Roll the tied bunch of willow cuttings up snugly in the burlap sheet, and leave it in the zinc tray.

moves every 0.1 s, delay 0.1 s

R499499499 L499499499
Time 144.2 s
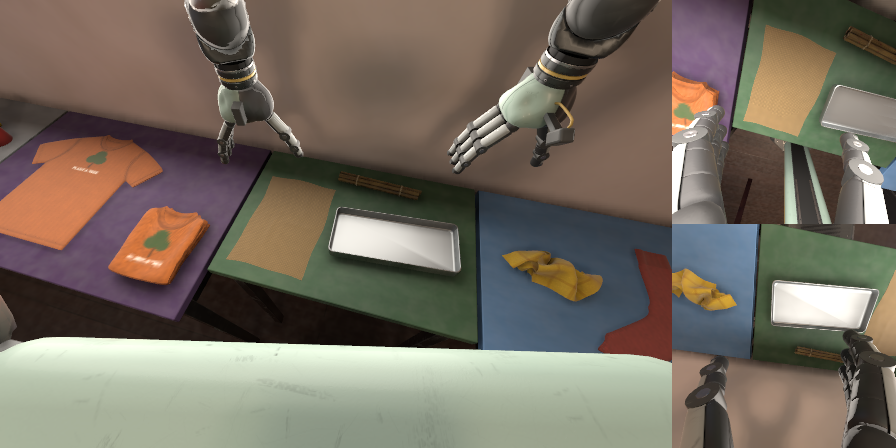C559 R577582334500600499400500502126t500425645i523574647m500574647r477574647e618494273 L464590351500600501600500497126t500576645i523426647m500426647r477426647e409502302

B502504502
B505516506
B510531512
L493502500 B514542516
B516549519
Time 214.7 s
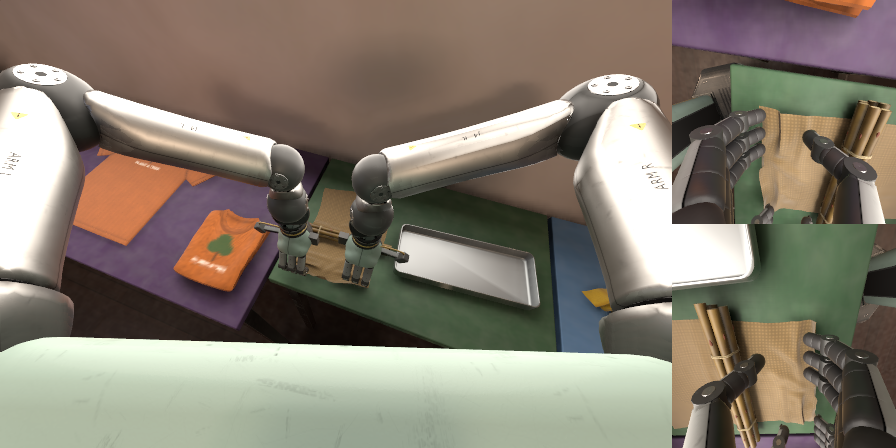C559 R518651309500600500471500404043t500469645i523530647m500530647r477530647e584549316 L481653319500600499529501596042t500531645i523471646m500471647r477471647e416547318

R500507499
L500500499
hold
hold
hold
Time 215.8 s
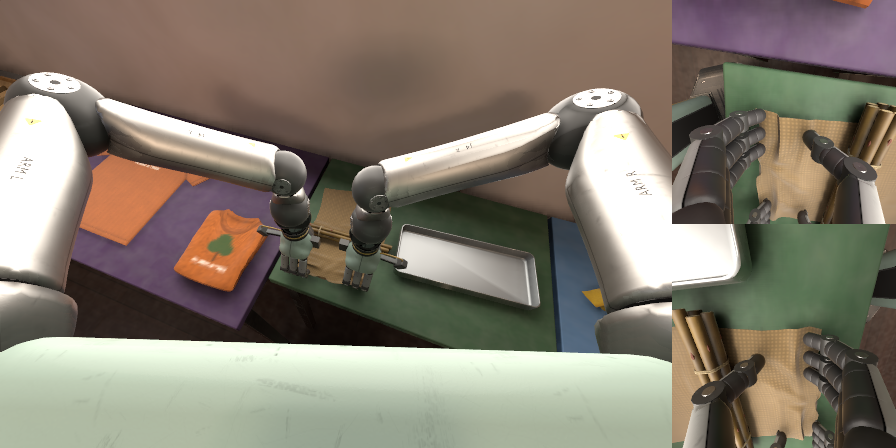C559 R518656308500600499471499404043t500469645i523530647m500530647r477530647e584552316 L481656319500600499529501596042t500531645i523471646m500471647r477471647e417549318

R499501498 L507500498
R500503498 L508501497
R500504499 L504502498
R500504499 L501503499
R500504499 L500505499
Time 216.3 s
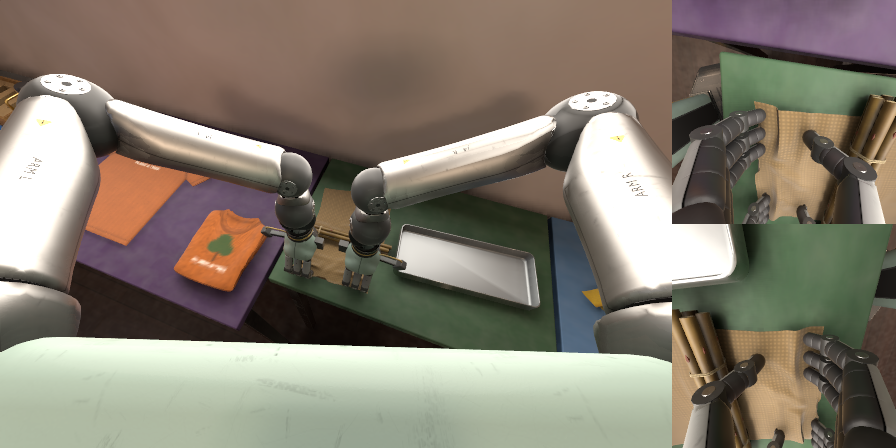C559 R518657308500600499471499404043t500469645i523530647m500530647r477530647e584553316 L483657318500600499529501596042t500531645i523471646m500471647r477471647e419550319

R500503499 L499506499
Rm500500499 L499505499
L500504499
hold
R500502499 Lt500500501
Rt500499500m500500501 Lm500501500
hold
R500502500t500504500i500496500m500498501r500496500 L499504499t500498500i500503500m500504500r500503500
R501502501t500505500i500495500m500495500r500495500 L500503501t500496500i500505500m500505500r500505500
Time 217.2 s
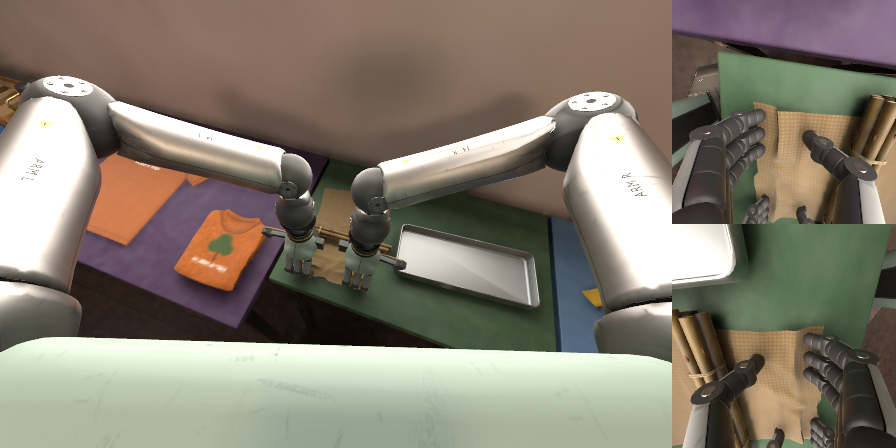C559 R518657309500600499471499404043t500468645i523530647m500530647r477530647e584554316 L484657319500600500529500596042t500530645i523471646m500471647r477471646e419550319

R501502502t500505500i500495500r500495500 L500502502m500505500
R501502502t500505500i500495500m500495500r500495500 L500502502t500496500i500505500m500505500r500505500
R501502502t500505500i500495500m500495500r500495500 L500502502t500496500i500504500m500505500r500505500
R501502502t500505500i500495500m500495500r500495500 L500502502t500496501i500504500m500505500
R501502502t500505500i500495500m500495500r500495500 L500502502i500504500m500505500r500504500
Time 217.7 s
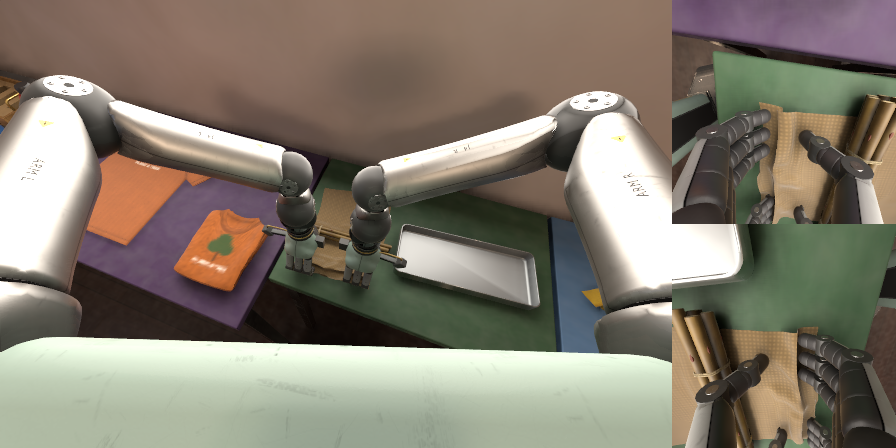C559 R518657310500600499471499404032t500474645i523524646m500524647r477523647e584553316 L484657320500600500529500596030t500525644i523477646m500477646r477477646e419550319

R501502502t500505500i500495500m500495500r500495500 L500502502t500497501i500504500m500505500r500504500
R501502502t500505500i500496500m500495500r500495500 L500502502t500496500i500504500m500505500r500504500
R501502502t500505500i500496500m500495500r500495500 L500502502t500496500i500504500m500505500r500504500
R501502502t500505500i500496500m500495500r500495500 L500503502i500504500m500505500r500504500
R502502502t500505500i500496500m500495500r500495500 L500502502t500497501i500504500m500504500r500504500
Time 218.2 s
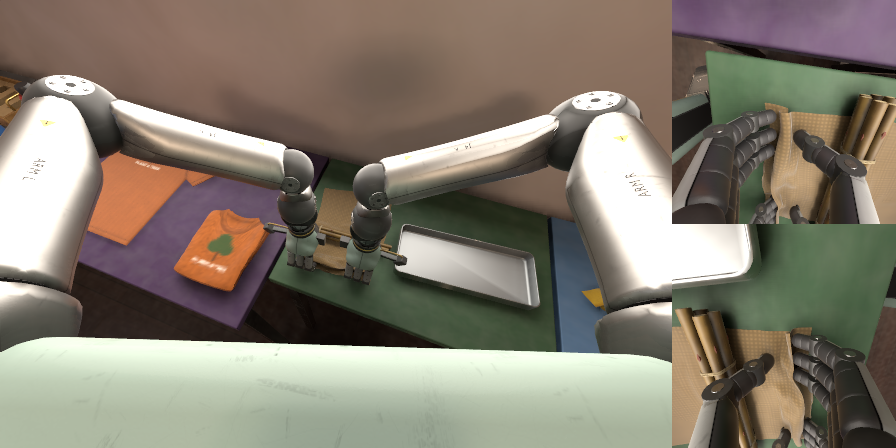C559 R519657311500600500471500404019t500480645i523517646m500517646r477516647e585553316 L484657322500600500529500596017t500519644i523483646m500484646r477483646e420550319

R502502502t500504500i500496500m500496500r500495500 L500502502t500497501i500504500m500504500r500504500
R501502502t500504500i500496500m500496500r500495500 L501503502t500497501i500504500m500504500r500504500
R501502502t500504500i500496500m500496500r500495500 L500503501t500497501i500504500m500504500r500504500
Rt500504500i500496500m500496500r500495500 L500502500t500497501i500504500m500504500r500504500
Rt500504500i500496500m500496500r500495500 Lt500497501i500504500m500505500r500504500
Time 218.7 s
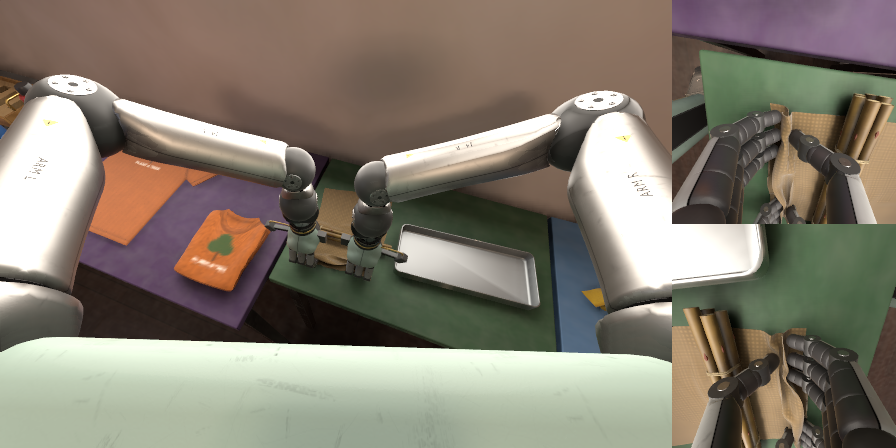C559 R519657313500600500471500404006t500486644i523512646m500510646r477509646e585553316 L485657323500600500529500596006t500514644i523488646m500490646r477489646e420550319

Rt500504500i500496500m500496500r500495500 Lt500496500i500504500m500505500r500504500
Rt500504500i500496500m500496500r500495500 Lt500498500i500504500m500505500r500504500
Rt500504500i500496500m500495500r500496500 L499503498t500501500i500504500m500506499r500505500
Rt500499500i500496500r500497500 Li500505500m500501499r500505500
Ri500496501m500499500 Li500505500r500505500
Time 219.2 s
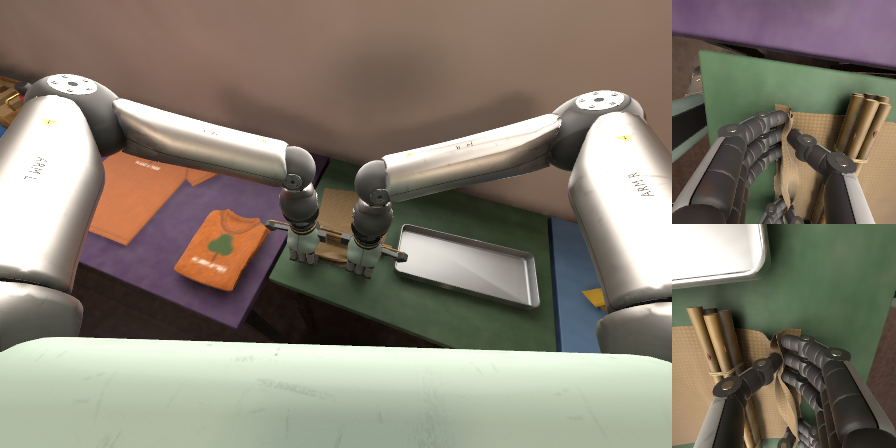C559 R519657313500600500471500404000t500489645i523506646m500507647r477502647e585553316 L485657323500600500529500596001t500512645i523494646m500493647r477495647e420550319

Ri500496501 Li500502500m500502499r500501500
Rt500504499i500500499m500497499 Lt500493498i500502499m500505499r500502499
Rt500512495i500497497m500493497r500495497 Lt500486494i500505497m500510497r500505497
Rt500519491i500494496m500489495r500491495 Lt500480490i500508495m500513495r500509495
Rt500521489i500492496m500487495r500490495
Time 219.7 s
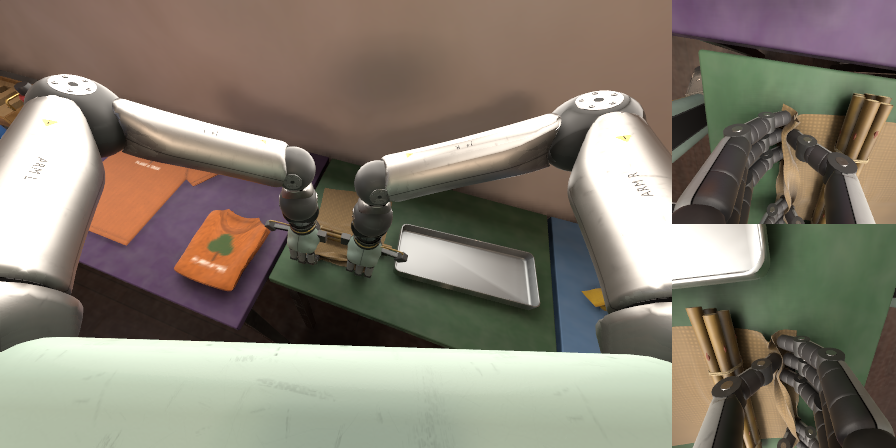C559 R519657313500600500471500404000t500489645i523502645m500507647r477500646e585553316 L485657323500600500529501596000t500511644i523499646m500493647r477500646e420550319

R501501499 L499501499t500481490
R501494500 L500495500
R501487502i500499499 L500488502m500514494
R502482505m500486494 L501482505
R503481507 L503481508
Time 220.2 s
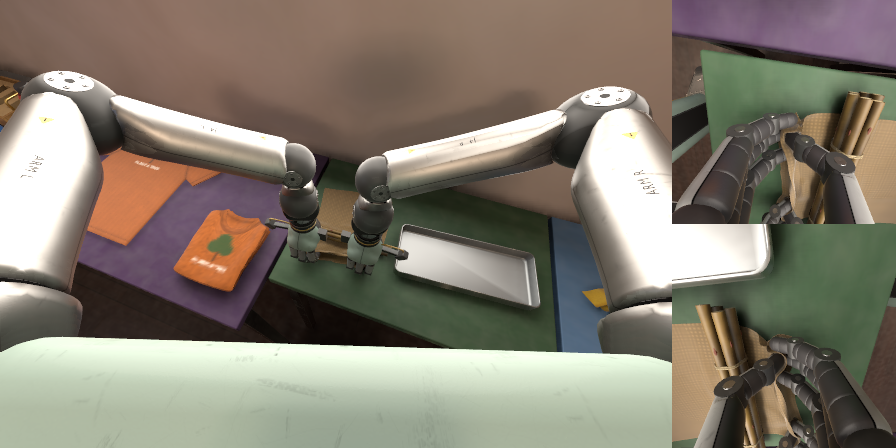C559 R519654313499600500471499404000t500491644i523494642m500508648r477496644e586551315 L485654324500600499529501596000t500509644i523505642m500492648r477503644e420548319

R504482513i500500501 L505483515i500501500
R506486519 L507486521
R508491524 L508490526
R509496526t500519490m500485494r500494497 L508496528
R508500524 L508501526
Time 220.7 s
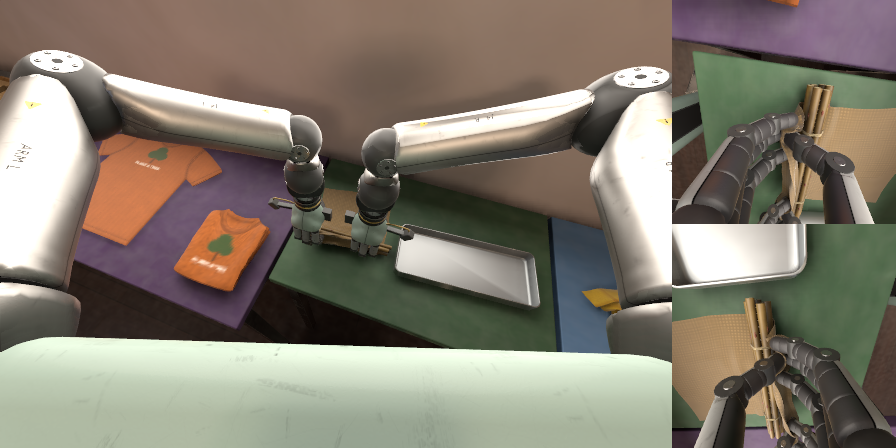C559 R522646323500600499471499404000t500492644i523494642m500508648r477496644e589545315 L488646333500600499529501596000t500508643i523506642m500491648r477503644e423543320

R506502518500500500500 L506503519
R503502509 L503502509
L500500502
Rr500494497
hold
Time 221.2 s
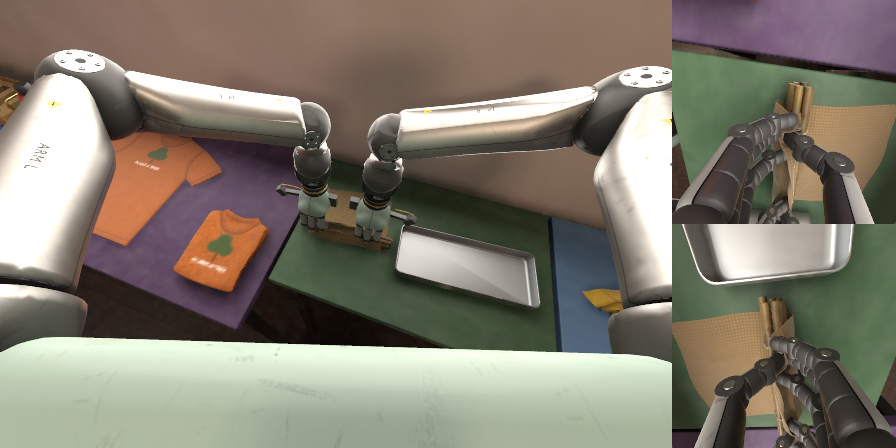C559 R524647331500600499472499404000t500492644i523494642m500509648r477495644e589545314 L491647342500600499529501596000t500508643i523506642m500491648r477503644e428544321

hold
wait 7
Rt500518490r500495497 Lr500504498
Rt500505496i500512503m500497497r500508501 Lt500491495i500494502m500510495r500498500
Rt500483500i500525504m500515499r500526503 Lt500502500i500485504m500500498r500488503
Rt500475501i500536504m500522499r500538502 Lt500509502i500482504m500494499r500483503
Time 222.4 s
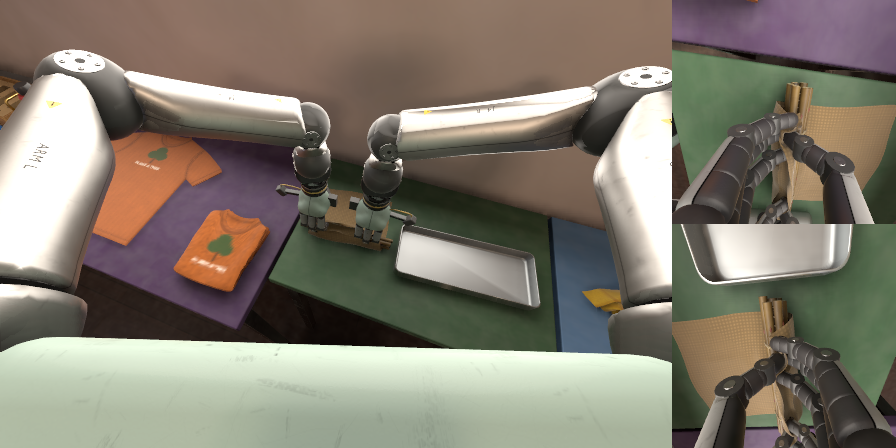C559 R524647331500600499472499404000t500492644i523496643m500509648r477497644e589545314 L491647342500600499529501596000t500508643i523505642m500491648r477503644e428544321

Rt500469501m500527500r500530501 Lt500510502i500484503m500494499r500485502
Ri500520501r500519500 Lt500509502m500494500
Rt500488500i500512500r500510500 Lt500504501m500497500
Rr500506500 Lm500499500
hold
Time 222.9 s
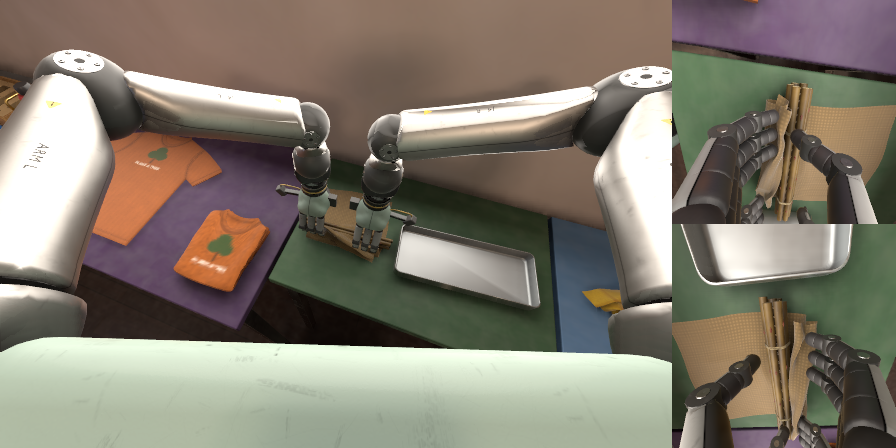C559 R524647331500600499471499404056t500462645i523534647m500537647r477535647e589545314 L491647342500600499529501596015t500517645i523485647m500484647r477485646e428544321

hold
R500499500
L500499500
R501499502 L501499502
R502499505 L502499505
